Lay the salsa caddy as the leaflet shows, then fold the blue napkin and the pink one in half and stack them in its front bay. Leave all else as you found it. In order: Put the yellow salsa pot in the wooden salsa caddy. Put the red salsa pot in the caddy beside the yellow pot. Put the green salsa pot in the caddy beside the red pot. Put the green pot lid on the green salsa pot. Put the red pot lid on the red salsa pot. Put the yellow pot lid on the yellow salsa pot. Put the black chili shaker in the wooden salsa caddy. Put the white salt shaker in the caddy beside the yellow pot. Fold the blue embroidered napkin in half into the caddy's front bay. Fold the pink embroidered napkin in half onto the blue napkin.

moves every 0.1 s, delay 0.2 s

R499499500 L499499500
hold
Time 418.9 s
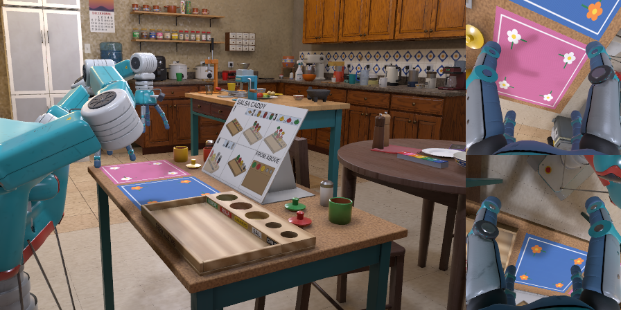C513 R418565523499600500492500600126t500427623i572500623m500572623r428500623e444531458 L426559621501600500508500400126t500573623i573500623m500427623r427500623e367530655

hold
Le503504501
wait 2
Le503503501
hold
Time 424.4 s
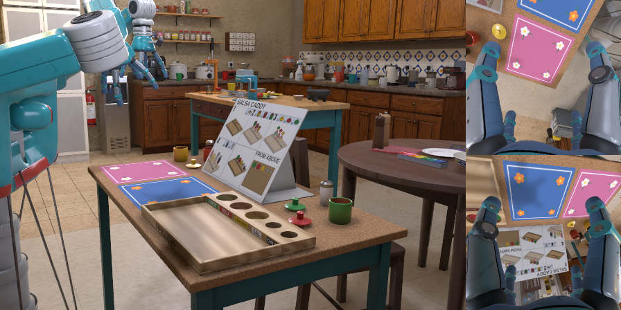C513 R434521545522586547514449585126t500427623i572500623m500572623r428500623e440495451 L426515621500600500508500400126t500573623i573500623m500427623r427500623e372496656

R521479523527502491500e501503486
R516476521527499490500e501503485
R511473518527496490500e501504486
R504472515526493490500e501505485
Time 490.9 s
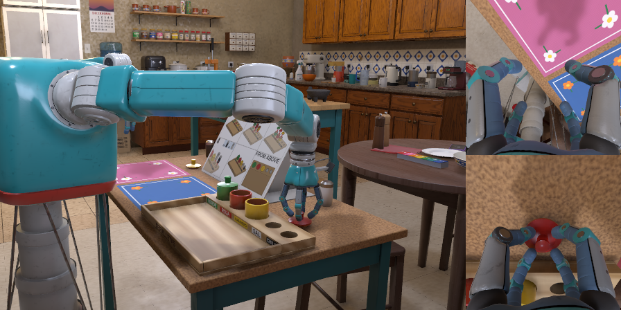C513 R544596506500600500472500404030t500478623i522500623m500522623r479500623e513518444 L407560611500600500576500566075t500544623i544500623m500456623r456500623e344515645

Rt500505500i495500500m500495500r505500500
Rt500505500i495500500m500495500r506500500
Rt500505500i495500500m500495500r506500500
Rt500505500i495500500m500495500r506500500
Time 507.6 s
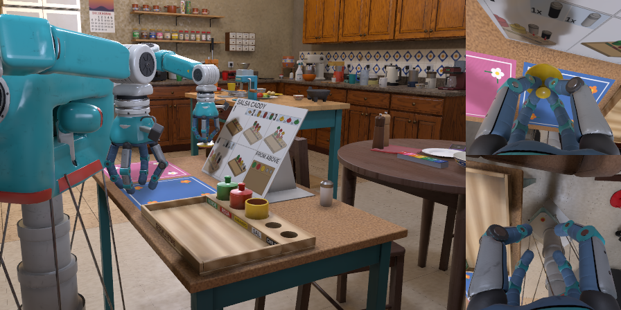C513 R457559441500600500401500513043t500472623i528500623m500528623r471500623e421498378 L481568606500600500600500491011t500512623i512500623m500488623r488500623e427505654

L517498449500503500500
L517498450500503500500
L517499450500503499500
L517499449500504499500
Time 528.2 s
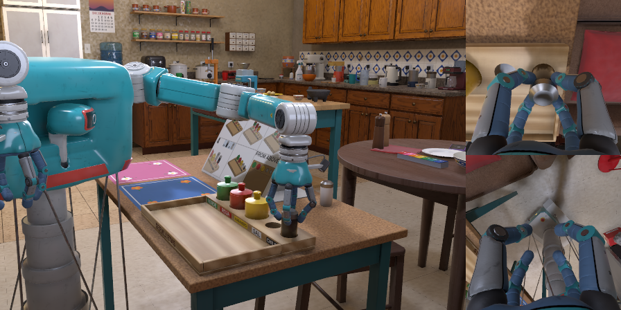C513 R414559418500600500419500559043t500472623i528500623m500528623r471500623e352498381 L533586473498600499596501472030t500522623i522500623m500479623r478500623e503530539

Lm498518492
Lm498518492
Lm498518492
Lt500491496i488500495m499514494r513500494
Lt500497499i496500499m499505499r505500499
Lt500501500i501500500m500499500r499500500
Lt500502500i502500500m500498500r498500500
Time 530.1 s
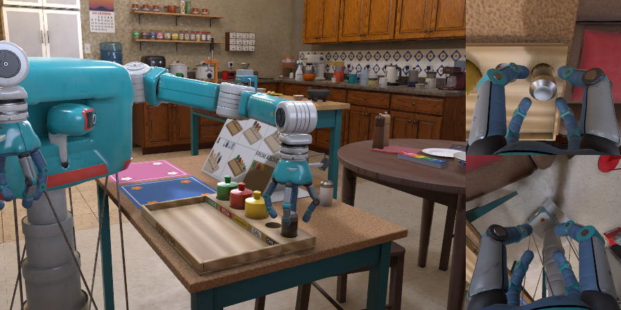C513 R414559418500600500419500559043t500472623i528500623m500528623r471500623e352498381 L533581473498600499596501472054t500534623i533500623m500466623r466500624e503527539

L490452510500505500500
L480461522500507500500
L469474532500508500500
L463487538500508500500
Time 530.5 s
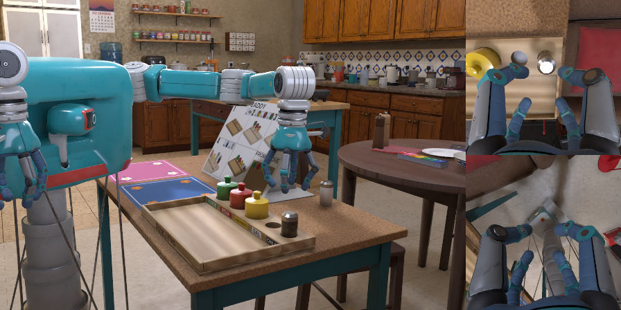C513 R414559418500600500419500559043t500472623i528500623m500528623r471500623e352498381 L530562476499600498594501467054t500534623i533500623m500466623r466500623e506518546

L462494539500508500500
L461498540501508500500
L461499540501508500500
L461500540501508501500
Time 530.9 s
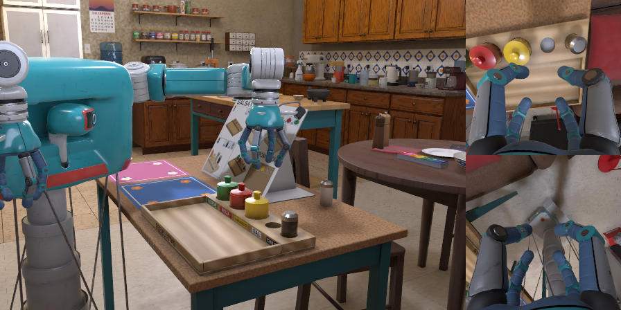C513 R414559418500600500419500559043t500472623i528500623m500528623r471500623e352498381 L515557491500600499590500456054t500534623i533500623m500466623r466500623e509518565

L461500540500508501500
L463500538500507501500
L466500535501506500500
L472503528
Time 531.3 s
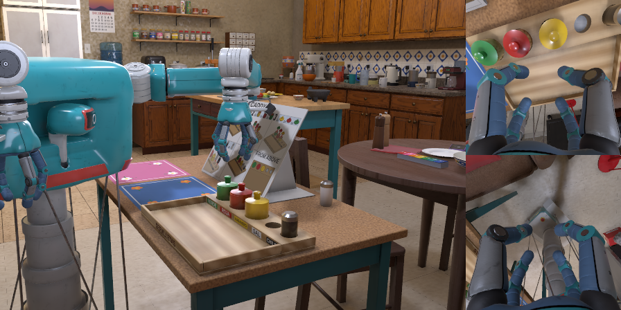C513 R414559418500600500419500559043t500472623i528500623m500528623r471500623e352498381 L499557508500600499584499445054t500534623i533500623m500466623r466500624e508517581

L479505520500502501500
L489503511
hold
hold
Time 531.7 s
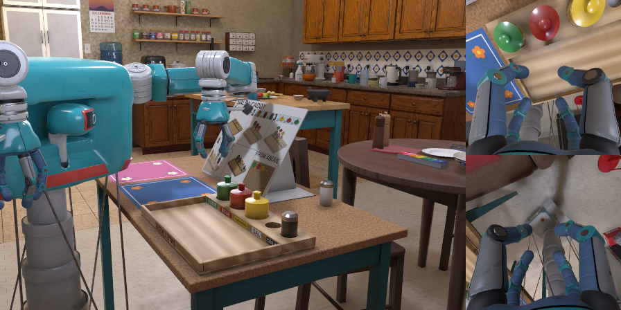C513 R414559418500600500419500559043t500472623i528500623m500528623r471500623e352498381 L488559519500600499581500441054t500534623i533500623m500466623r466500624e507517589

hold
hold
B500500504
B500500510
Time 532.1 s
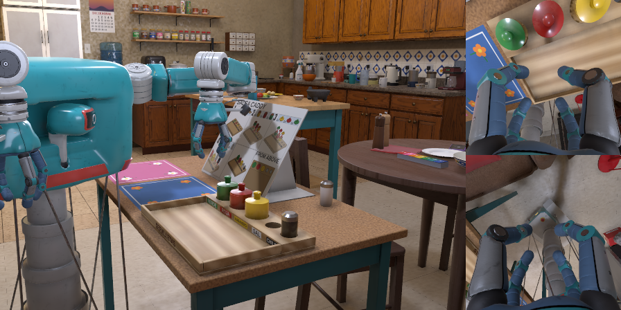C513 R414559418500600500419500559043t500472623i528500623m500528623r471500623e352498381 L488559519500600499581500441054t500534623i533500623m500466623r466500623e507517589

B500500517
B499501524
B499501531
R500499501 L499499501 B499502538
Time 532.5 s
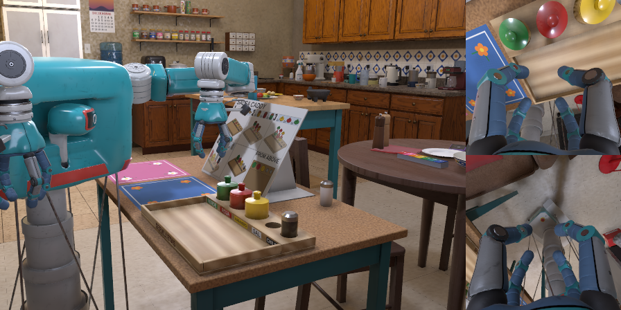C513 R417559419500600500417500556043t500472623i528500623m500528623r471500623e357498379 L488559522499600500583500444054t500534623i533500623m500466623r466500623e503517594

B499503544
L500499501500499500500 B499505550
L500499501 B499506555
B499508560
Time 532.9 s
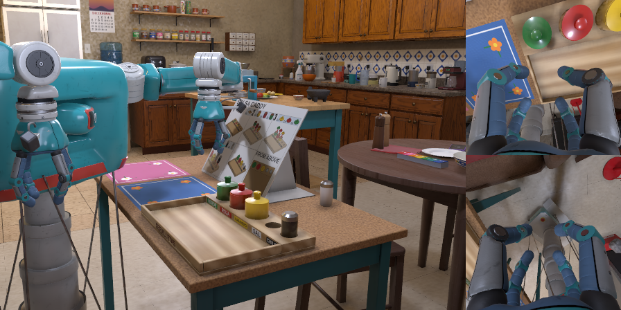C513 R427559423500600500411500546043t500472623i528500623m500528623r471500623e374498376 L485559534500600499589500454054t500534623i533500623m500466623r466500623e492517608

B498510566
R500499501 B498511571
R500498501 B499514577
L500499501 B499516580
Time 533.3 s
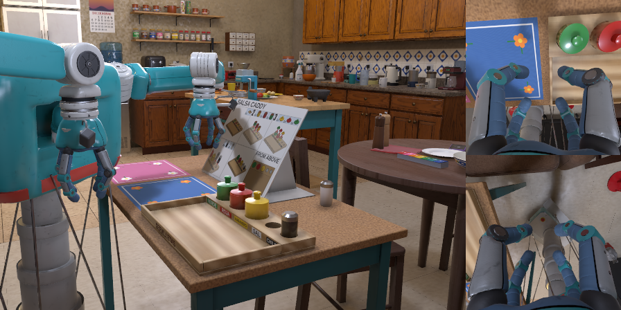C513 R442559431500600500405500530043t500472623i528500623m500528623r471500623e399498376 L480559551500600499596500471054t500534623i533500623m500466623r466500623e472517625

B499518579
B499521579
B499523579
B498526578
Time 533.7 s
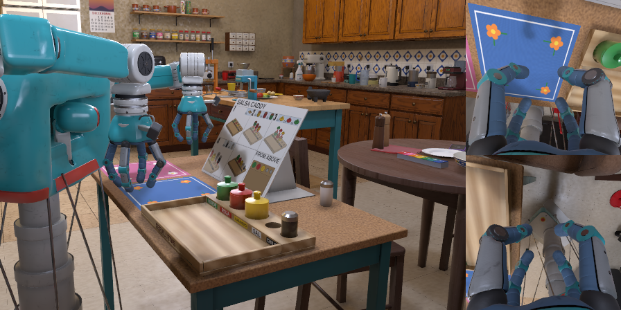C513 R461558447500600500400500506043t500472623i528500623m500528623r471500623e433498383 L468559572500600499600500495054t500534623i533500623m500466623r466500623e443517643

B498528578
B498531579
B497534576
R500499501 B497536571
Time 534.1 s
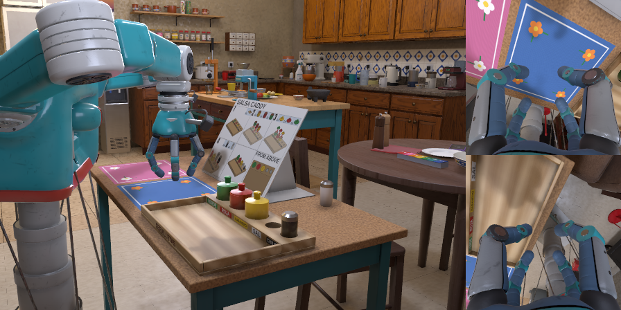C513 R476558468500600500402500480043t500472623i528500623m500528623r471500623e466498399 L452559591500600499598500521054t500534623i533500623m500466623r466500623e409517653

L499498499 B497539575
B497542570
B497544558
B496547552
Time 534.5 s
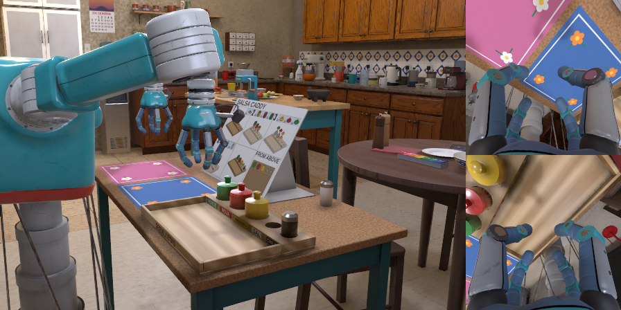C513 R487558492500600500410500456043t500472623i528500623m500528623r471500623e494498423 L432559605500600499590500545054t500534623i534500623m500466623r466500624e376517654

B496550549
B496551554
B496553558
B498555557
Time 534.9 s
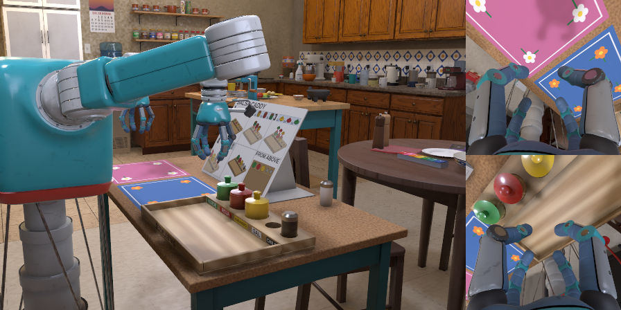C513 R490558509500600500418500442043t500472623i528500623m500528623r471500623e508498440 L418559611500600499581500559054t500534623i534500623m500466623r466500623e356517650

B500556562
B503557552
L501500502 B505559531
B507560510
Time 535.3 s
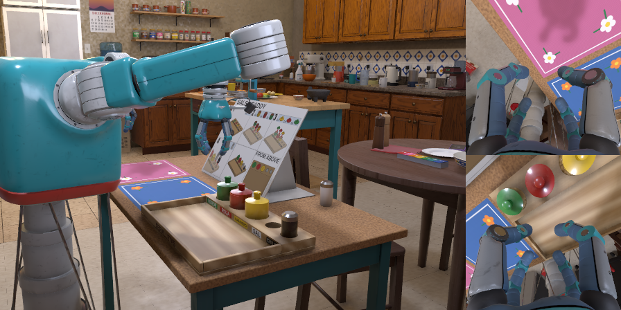C513 R489558525500600500429500430043t500472623i528500623m500528623r471500623e519498461 L401559614500600500570500571054t500534623i534500623m500466623r466500623e332517642

R500499497 B506562496
L499498499 B505562490
L500498498
hold
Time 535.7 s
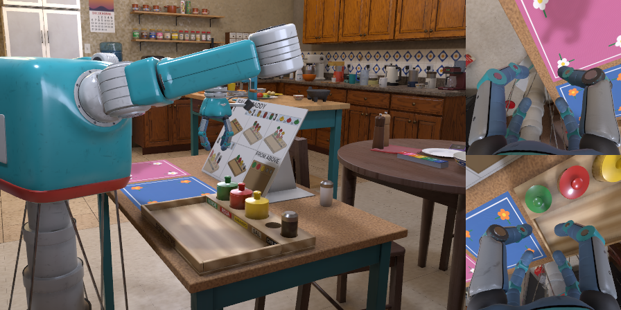C513 R490558531500600499433499426043t500472623i528500623m500528623r471500623e520498464 L398560616501600499567500575054t500534623i534500623m500466623r466500623e331517642

hold
R500499500
hold
hold
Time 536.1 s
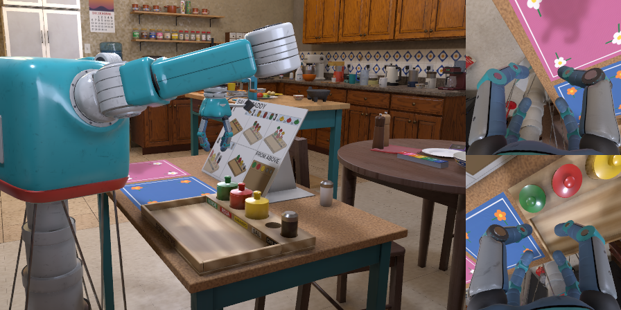C513 R490559532500600500433500426043t500472623i528500623m500528623r471500623e521498466 L397559616500600499566500575054t500534623i534500623m500466623r466500623e329517641

hold
R500497500t500499500i501500500m500501500r499500500 B500500500
R501489500500498500500t500493500i507500500m500507500r493500500
R502480500500496500500t500493500i507500500m500507500
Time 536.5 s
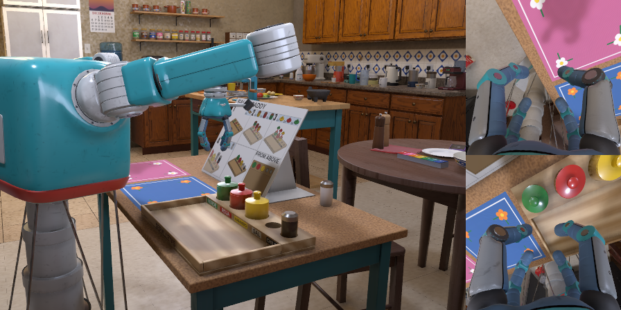C513 R490558532500600500433500425043t500472623i528500623m500528623r471500623e521498467 L397559616500600499566500575054t500534623i534500623m500466623r466500623e329517640

R515476498500497499500 L502498498500501500500
R530479501500496500500 L505499500500501500500
R542484504501494500500 L500499499
R549491506500493499500 L496498498
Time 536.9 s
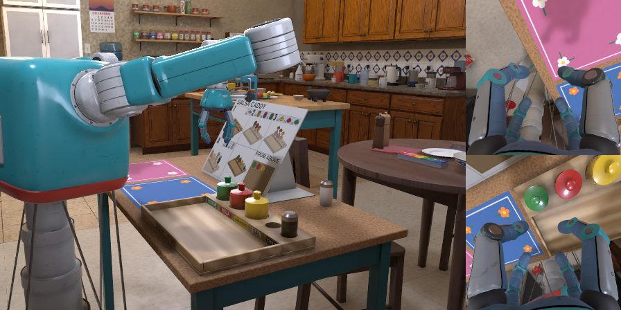C513 R494551532500600499437500422056t500465623i535500623m500535623r465500624e520496463 L397559616500600499566500575054t500534623i534500623m500466623r466500623e329517640

R554497508500493499500 L497499500500499500500
R556500510500493500500 L499499501
R555499508500493499500
R554498507500493499500
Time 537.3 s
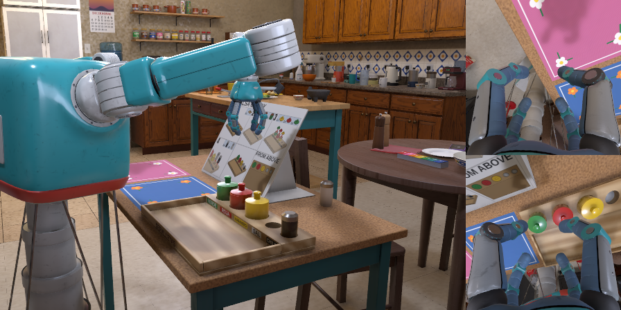C513 R516548536499600500445500416057t500465623i535500623m500535623r464500624e521498463 L397559616501600499566500575054t500534623i534500623m500466623r466500623e329517641

R554498507500493499500
R555500507500492499500e502504520
R555500507500493499500e501504524
R554499507500493499500e500505530
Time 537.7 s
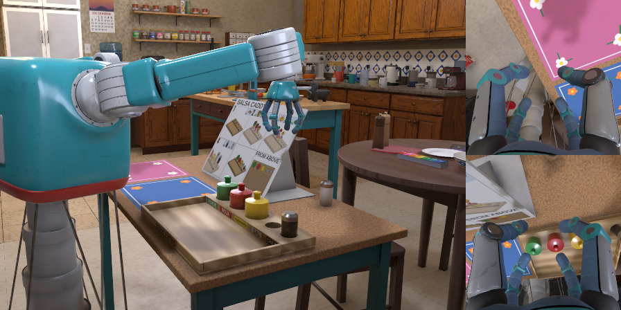C513 R540548539499600500454499411057t500465623i535500623m500535623r464500624e522501470 L397559616501600500566500575054t500534623i534500623m500466623r466500623e329517641

R551508506500493499500
R547519506500494499500
R531535503500494499500
R515546501500495498500
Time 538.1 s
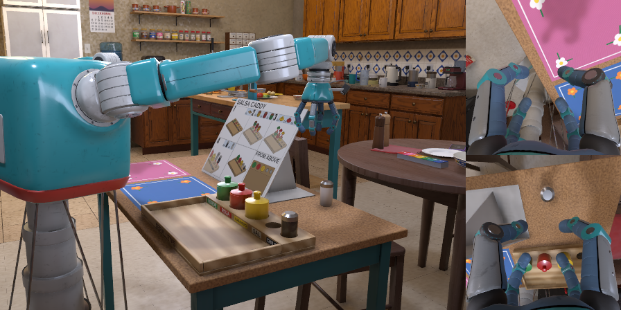C513 R562551543499600500464499407057t500465623i535500623m500535623r464500624e522505485 L397559616501600500566500575054t500534623i534500623m500466623r466500623e329516641

R505545500501495499500
R501537500501496499500
R499526500
R499517499
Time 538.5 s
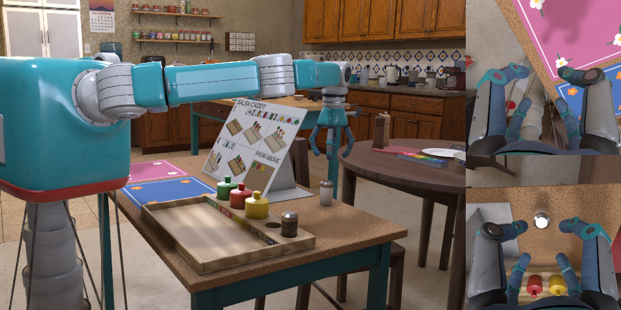C513 R569569543499600500471500404057t500465623i535500623m500535623r464500624e523514487 L397559616501600499566500575054t500534623i534500623m500466623r466500623e329517641

R500507499
hold
R499499500
hold
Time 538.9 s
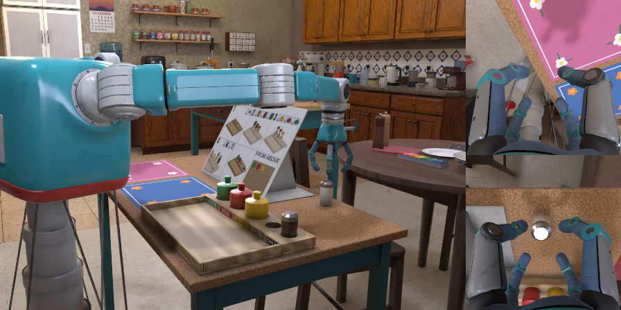C513 R569576543500600500472500404057t500465623i535500623m500535623r464500624e523517487 L397559616501600499566500575054t500534623i534500623m500466623r466500623e329516641

hold
hold
R498502499
R496508499
R496513499
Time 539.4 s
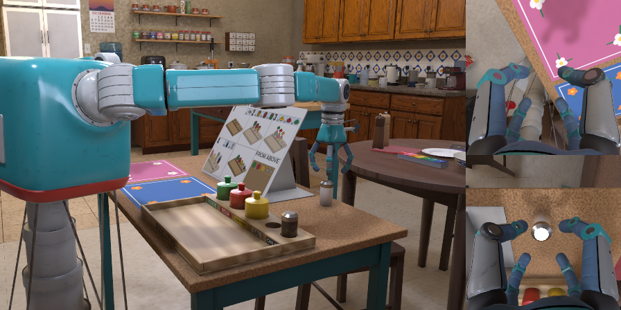C513 R569576544500600500472500404057t500465623i535500623m500535623r464500624e523517487 L397559616501600499566500575054t500534623i534500623m500466623r466500623e329516641

R497516499
R498517500
R499516500
R499512499
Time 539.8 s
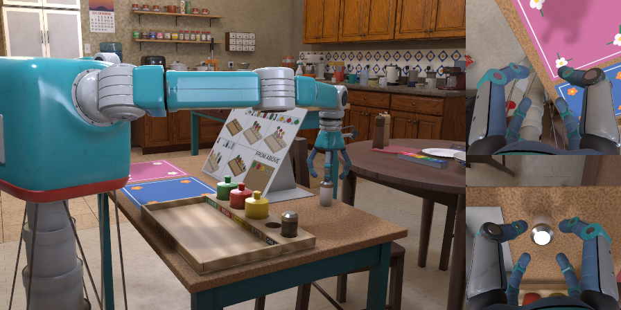C513 R567583543500600500472500404057t500465623i535500623m500535623r464500624e523520486 L397559616501600499566500575054t500534623i534500623m500466623r466500623e329517641

R499508499
R499503500
R500500500
hold
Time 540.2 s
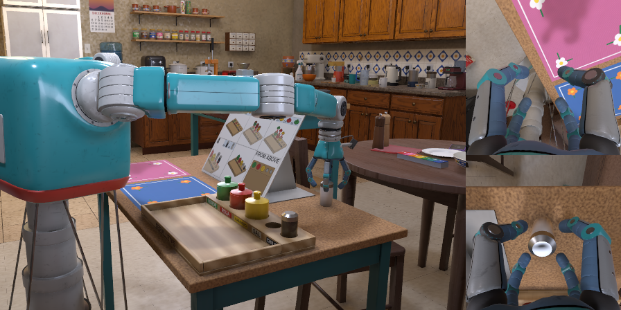C513 R567588543500600500472500404057t500465623i535500623m500535623r464500624e523522487 L397559616501600499566500575054t500534623i534500623m500466623r466500623e329517641

hold
Rt500504500i496500500m500496500r505500500
Rt500505500i495500500m500495500r506500500
Rt500505500i495500500m500495500r506500500
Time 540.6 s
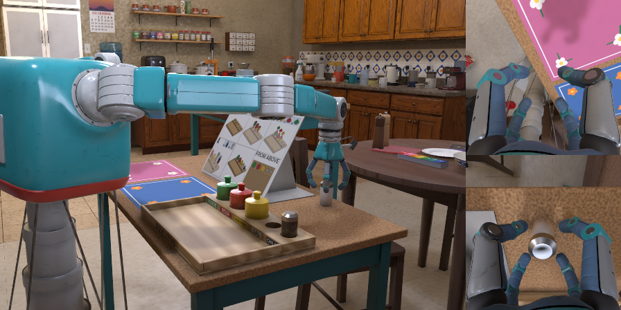C513 R567588544500600500472500404057t500465623i535500623m500535623r464500624e523522487 L397559616501600499566500575054t500534623i534500623m500466623r466500623e329516641

Rt500505500i495500500m500495500r506500500
Rt500505500i495500500m500495500r506500500
Rt500505500i495500500m500495500r506500500
R499499499t500505500i495500500m500495500r506500499
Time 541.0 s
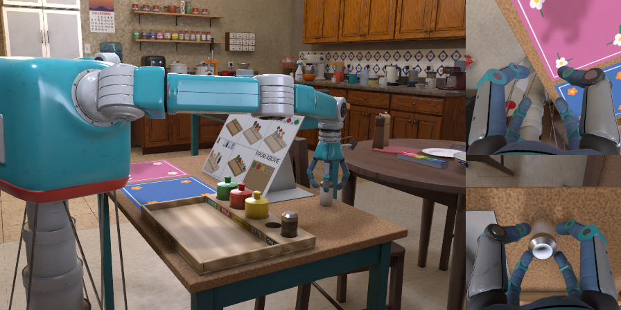C513 R567588544500600500472500404045t500471623i529500623m500530623r472500624e523522487 L397559616501600499566500575054t500534623i534500623m500466623r466500623e329517641

Rt500505500i495500500m500495500r506500499
Rt500505500i495500500m500495500r506500500
Rt500499500i495500500m500495500r501500500
Rt500502499i496500498m500496498r504500498
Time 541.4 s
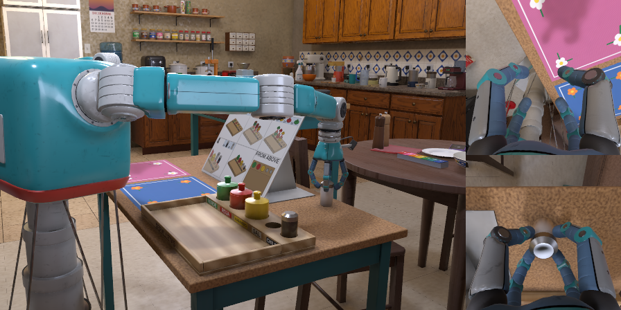C513 R567588544500600500472500404034t500477623i524500623m500524623r477500623e523522487 L397559616501600499566500575054t500534623i534500623m500466623r466500623e329517641

Rt500507497i490500496m500490496r510500495
Rt500510496i488500495m500489495r513500494
Rr512500495
R499497500t500508497
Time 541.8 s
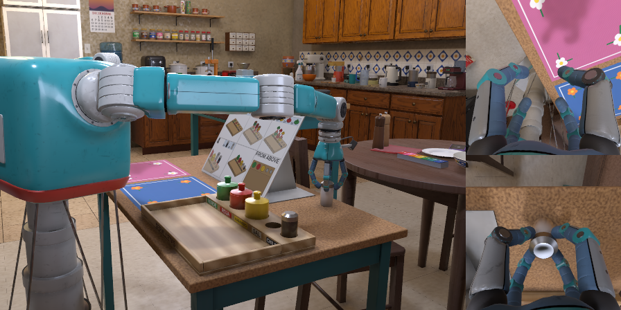C513 R567588543500600500472500404031t500478623i523500623m500523623r478500623e523522487 L397559616501600499566500575054t500534623i534500623m500466623r466500623e329517641

R500491500
R499482499
R496474495
R491470489
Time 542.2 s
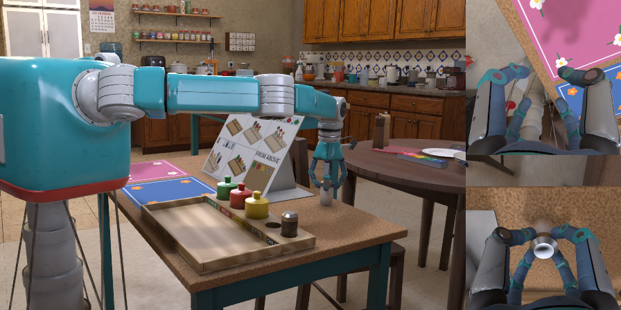C513 R567587544500600500472500404031t500478623i523500623m500522623r478500623e523521486 L397559616500600499566500575054t500534623i534500623m500466623r466500623e329517641

R482475475t500509496i486500494m500487494r514500494
R473484463t500511495i485500493m500485493r516500493
R468492456i484500493
R466496456
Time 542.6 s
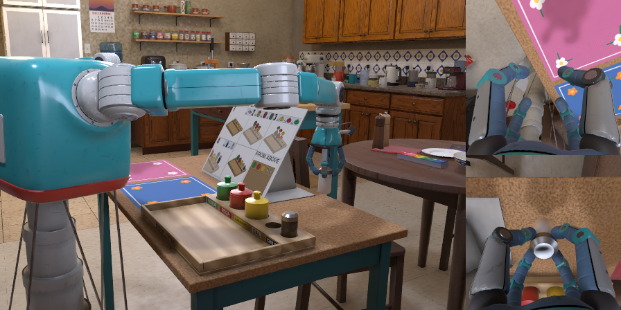C513 R562577536501600500472500404030t500478623i523500623m500522623r478500623e524513471 L397559616500600499566500575054t500534623i534500623m500466623r466500623e329517641

R466498456
R466498457
R466498456
R466499456
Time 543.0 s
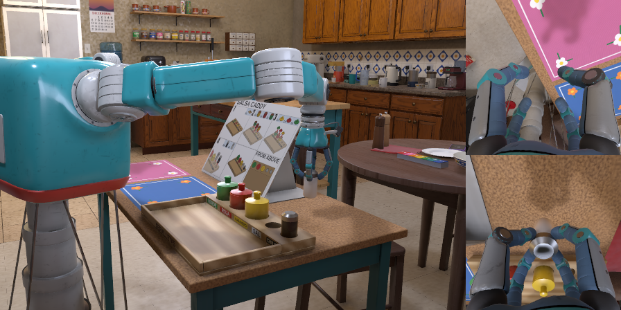C513 R548576517501600500471500404030t500478623i522500623m500522623r479500623e520508448 L397559616500600499566500575054t500534623i534500623m500466623r466500623e329517641

R467499456
R468499458
R472500463
R477501469
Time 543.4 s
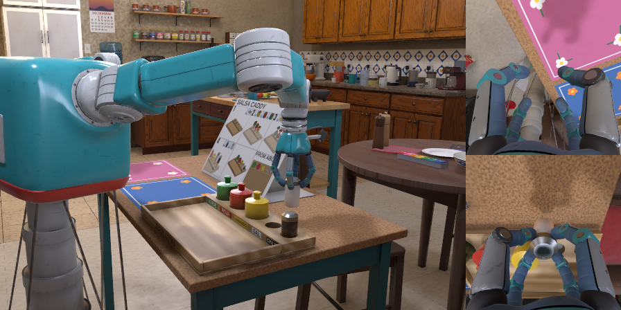C513 R534576498501600500471500404030t500478623i522500623m500522623r479500623e510500430 L396559616500600499566500575054t500534623i534500623m500466623r466500623e329517641

R484503478
R490503487
R495502494
hold
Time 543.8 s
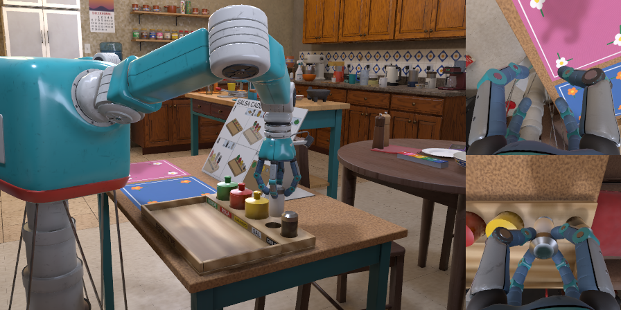C513 R526577487500600500471500404030t500478623i522500623m500522623r479500623e503496422 L396559616501600499566500575054t500534623i534500623m500466623r466500623e329517641

hold
hold
hold
hold
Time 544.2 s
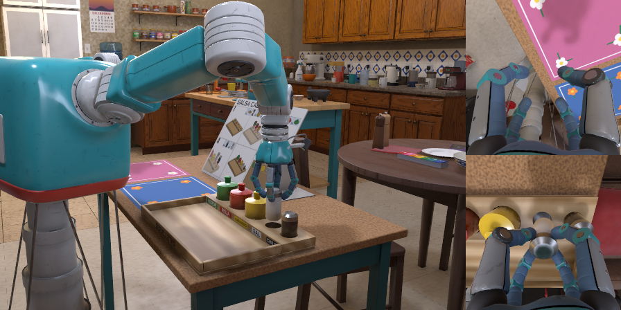C513 R525578486500600500471500404030t500478623i522500623m500522623r479500623e502496422 L396559616501600499566500575054t500534623i534500623m500466623r466500623e329517641

R501499500
Ri484499493m499485494r516499493
hold
Ri484499493m499485494r516499493
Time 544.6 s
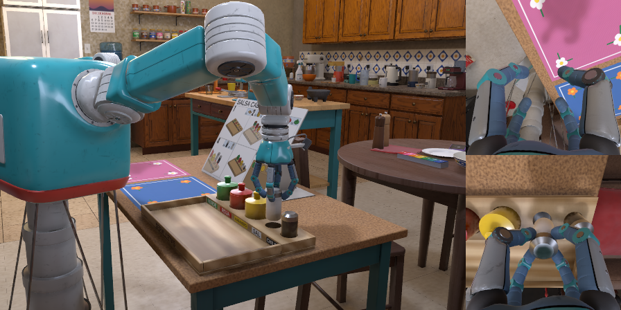C513 R525578486500600500471500404030t500478623i522500623m500522623r479500623e503496422 L396559616501600499566500575054t500534623i534500623m500466623r466500623e329517641

Ri484499493m499485494r516499493
R499500500i484499493m499485494r516499493
R499504501i484499493m499485494r516499493
R499508502i484499493m499485494r516499493
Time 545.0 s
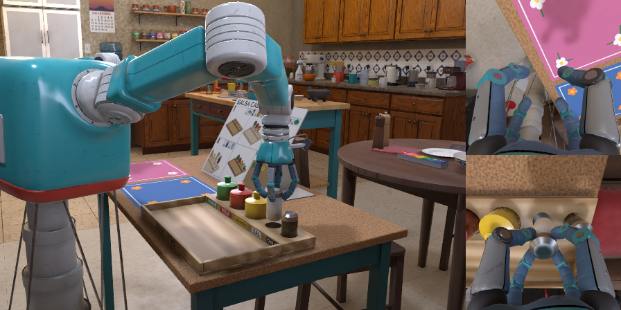C513 R525578486500600500471500404030t500478623i522500623m500522623r479500623e503496422 L396559616501600499566500575054t500534623i534500623m500466623r466500623e329516641

R500508501i484499493m499485494r516499493
R500506500i484499493m499485493r516499493
R499505500i484499493m499485493r516499493
R499506500i484498493m499485493r516498493
